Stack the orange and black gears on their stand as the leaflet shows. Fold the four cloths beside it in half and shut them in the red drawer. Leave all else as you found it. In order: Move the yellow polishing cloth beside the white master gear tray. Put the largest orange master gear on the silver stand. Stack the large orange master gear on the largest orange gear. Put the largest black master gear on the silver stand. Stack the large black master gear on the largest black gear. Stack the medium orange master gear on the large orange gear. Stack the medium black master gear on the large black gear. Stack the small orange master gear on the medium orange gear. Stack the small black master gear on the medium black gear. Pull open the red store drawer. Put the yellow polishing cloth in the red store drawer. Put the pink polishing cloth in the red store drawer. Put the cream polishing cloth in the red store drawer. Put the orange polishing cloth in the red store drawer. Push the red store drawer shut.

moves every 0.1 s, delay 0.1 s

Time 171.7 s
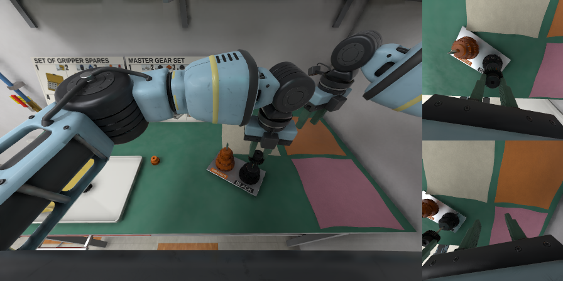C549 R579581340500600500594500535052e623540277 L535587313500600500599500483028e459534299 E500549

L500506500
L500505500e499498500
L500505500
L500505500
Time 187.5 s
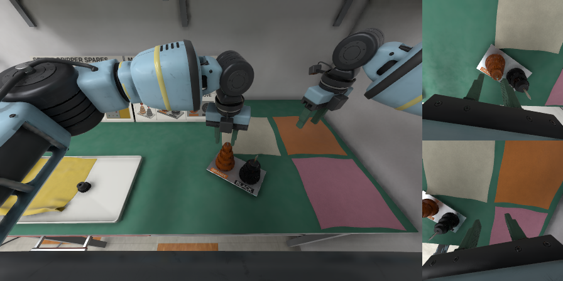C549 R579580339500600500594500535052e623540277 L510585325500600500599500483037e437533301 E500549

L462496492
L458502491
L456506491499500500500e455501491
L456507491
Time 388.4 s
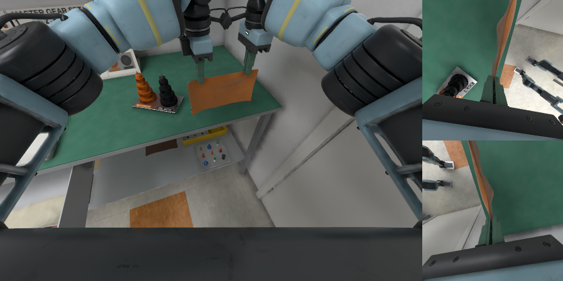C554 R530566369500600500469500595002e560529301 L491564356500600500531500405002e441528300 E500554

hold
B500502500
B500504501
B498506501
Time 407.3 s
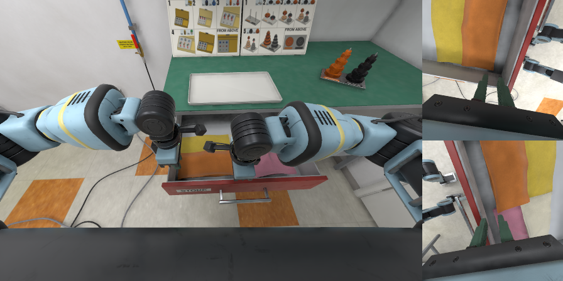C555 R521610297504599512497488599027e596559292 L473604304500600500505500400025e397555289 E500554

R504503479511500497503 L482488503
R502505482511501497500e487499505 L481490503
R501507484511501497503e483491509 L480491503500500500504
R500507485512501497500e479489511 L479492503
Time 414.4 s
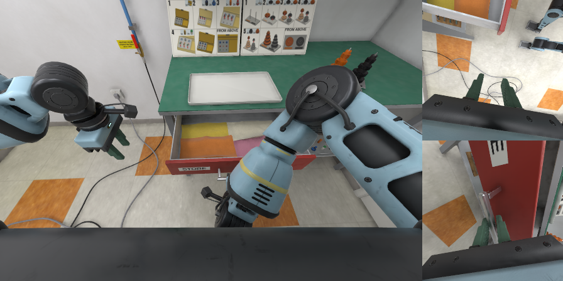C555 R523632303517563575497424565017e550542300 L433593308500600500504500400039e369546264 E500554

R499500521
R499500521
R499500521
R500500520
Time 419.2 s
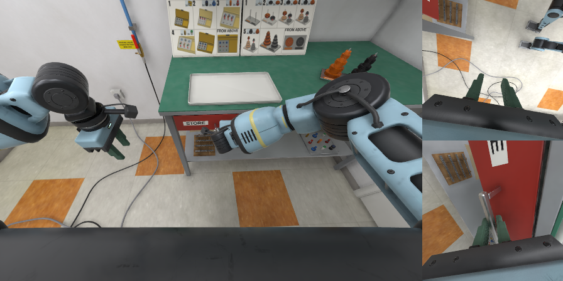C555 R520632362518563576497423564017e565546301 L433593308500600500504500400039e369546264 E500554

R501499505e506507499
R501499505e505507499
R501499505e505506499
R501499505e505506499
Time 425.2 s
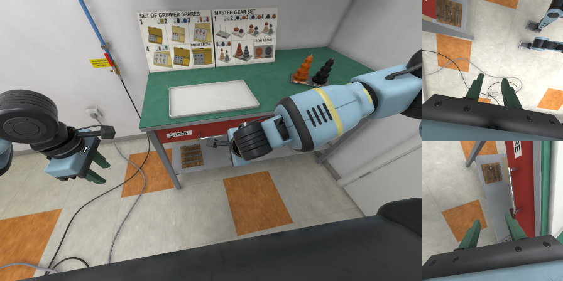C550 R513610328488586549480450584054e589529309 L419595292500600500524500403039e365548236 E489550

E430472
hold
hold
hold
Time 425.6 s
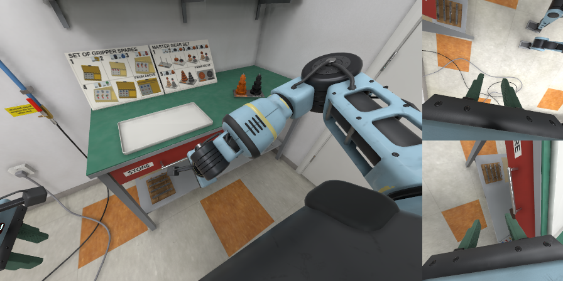C543 R484612326474586543456449574054e563531329 L405597265500600500551500414039e369550196 E472543

hold
hold
hold
hold
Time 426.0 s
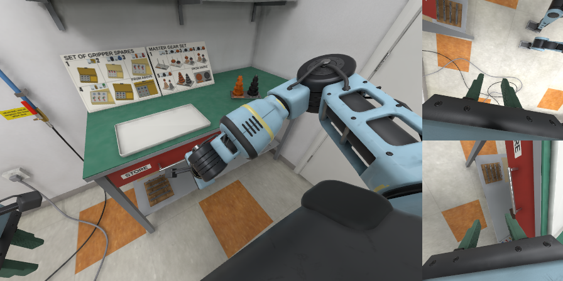C543 R483613326474586543456450574054e562531330 L405597264500600500552500414039e370550195 E471543

hold
hold
hold
hold
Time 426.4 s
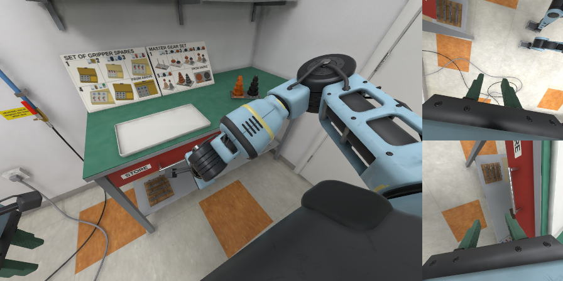C543 R483613326474586543456450574054e562531330 L405597264500600500552500414039e370550195 E471543

done
